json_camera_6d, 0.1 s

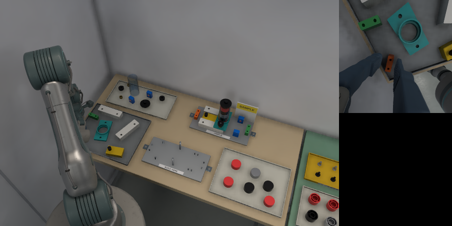R -381 81 1475, 3 61 79, 49 68 -54, 34. Base. Camera 1261, -2 -61 -79
{"arm": {"position": [-0.381, 0.081, 1.475], "rotation": [0.872, -0.400, 0.281, 0.488, 0.683, -0.543], "gripper": 0.034}, "base": [0.000, 0.000, 0.000]}

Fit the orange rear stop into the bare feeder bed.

{"arm": {"position": [-0.381, 0.084, 1.482], "rotation": [0.859, -0.418, 0.295, 0.511, 0.672, -0.536], "gripper": 0.026}, "base": [0.000, 0.000, 0.000]}
